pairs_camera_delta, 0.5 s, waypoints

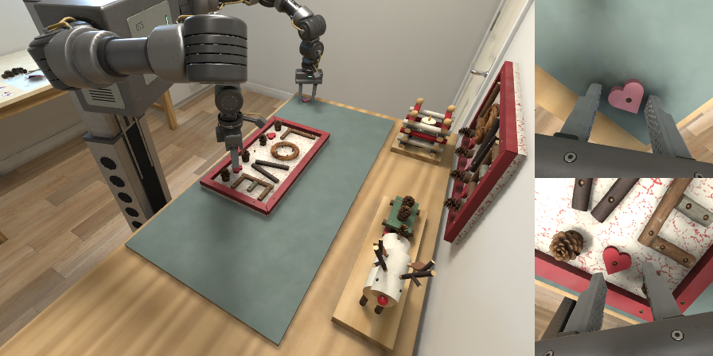R -100 -58 883, 0 74 67, 18 66 -73, 38. L 174 -358 1280, 0 74 68, -100 -1 1, 46. Base. Camera 630, 0 -74 -68

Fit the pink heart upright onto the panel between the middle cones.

R: position x=-15 y=+33 z=-129 rotation rx=+0.0 ry=+0.0 rz=+0.0 grip=+22 | L: position x=+0 y=+1 z=+1 rotation rx=+0.0 ry=-0.2 rz=-0.1 grip=-45 | base forward=+0 left=+0 turn_left=+0.0
